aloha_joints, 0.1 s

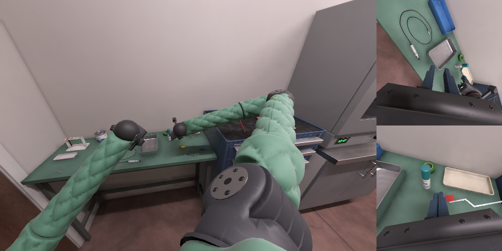R joints 45 101 -66 127 -152 63 73, 583 -700 79, 57 -52 -64, -44 -84 30, 1. L joints 58 -10 -64 105 27 -92 -93, 611 -415 187, 50 -50 -71, -13 -85 51, 22. Torso joints 592. Camera 106 -87 578, 46 -75 -48, -85 -52 0
[1.007, -0.167, -1.125, 1.829, 0.467, -1.605, -1.620, 0.20, 0.792, 1.754, -1.154, 2.215, -2.652, 1.108, 1.274, 0.01, 0.592]

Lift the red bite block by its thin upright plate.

[1.008, -0.172, -1.118, 1.820, 0.469, -1.608, -1.614, 0.20, 0.808, 1.768, -1.178, 2.247, -2.690, 1.049, 1.141, 0.00, 0.591]
